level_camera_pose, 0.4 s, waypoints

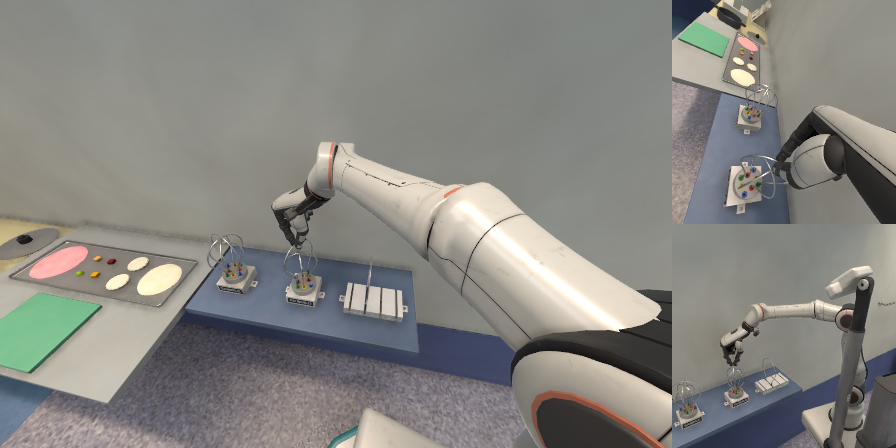R -113 447 470, 1 100 0, -77 1 63, 0, tips 22 57 177, 24 77 179, 9 64 89, -14 61 80, -31 60 72. Base. Camera 691, 0 63 78, 100 0 0
R472612368501600500423501563000t500500500i500500500m500500500r500500500l500500500 B500500500

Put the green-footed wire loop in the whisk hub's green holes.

R472614368501600500423501563000t501510497i501490496l501500501
